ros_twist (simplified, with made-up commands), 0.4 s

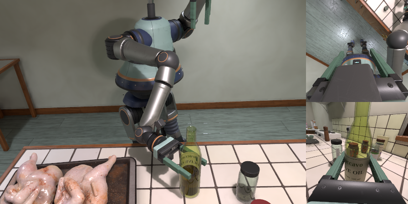R 635 -406 1023, 100 -1 -2, -1 -100 0, 62. L 347 -19 1335, 0 0 -100, 0 -100 0, 80. Camera 938 -822 1539, -65 58 -49, 69 73 -6

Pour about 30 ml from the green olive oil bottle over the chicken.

right_twist: {linear: {x: 0.000, y: -0.002, z: 0.064}, angular: {x: 0.00, y: 0.00, z: 0.00}}
right_gripper: {position: 0.053}
left_twist: {linear: {x: 0.000, y: 0.000, z: 0.000}, angular: {x: 0.00, y: 0.00, z: 0.00}}
left_gripper: {position: 0.080}
